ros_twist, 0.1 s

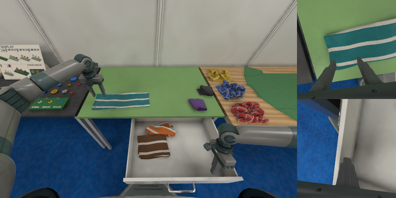R 238 -348 774, -40 -1 -92, 92 1 -40, 0. L 681 354 899, 0 0 -100, -3 -100 0, 63. Base. Head 0 48. Camera 134 0 1468, 67 0 -75, 0 -100 0

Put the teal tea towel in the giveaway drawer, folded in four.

right_twist: {linear: {x: 0.041, y: -0.002, z: 0.052}, angular: {x: 0.00, y: 0.00, z: 0.00}}
right_gripper: {position: 0.000}
left_twist: {linear: {x: 0.006, y: -0.013, z: 0.009}, angular: {x: 0.00, y: -0.08, z: -0.54}}
left_gripper: {position: 0.063}
cmd_vel: {linear: {x: 0.000, y: 0.000}, angular: {z: 0.00}}
head: {pan: 0.00, tilt: 0.00}
